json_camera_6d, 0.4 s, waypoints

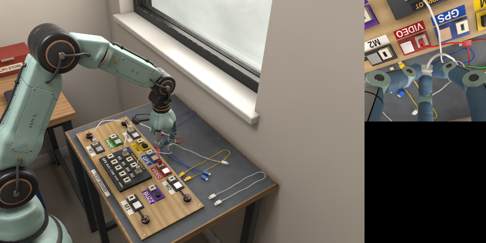R -69 76 1224, 0 79 61, 29 -58 76, 8, tips 0 -12 147, 13 9 146, -7 4 144. Base. Camera 934, 0 -79 -61
{"arm": {"position": [-0.069, 0.076, 1.224], "rotation": [-0.958, -0.177, 0.226, 0.287, -0.585, 0.759], "gripper": 0.008, "thumb": [0.000, -0.012, 0.147], "index": [0.013, 0.009, 0.146], "middle": [-0.007, 0.004, 0.144]}, "base": [0.000, 0.000, 0.000]}

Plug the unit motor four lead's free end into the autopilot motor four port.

{"arm": {"position": [-0.094, 0.073, 1.222], "rotation": [-0.984, 0.106, -0.141, -0.177, -0.601, 0.779], "gripper": 0.000, "thumb": [0.000, -0.003, 0.142], "index": [0.004, 0.000, 0.140], "middle": [-0.002, 0.002, 0.142]}, "base": [0.000, 0.000, 0.000]}
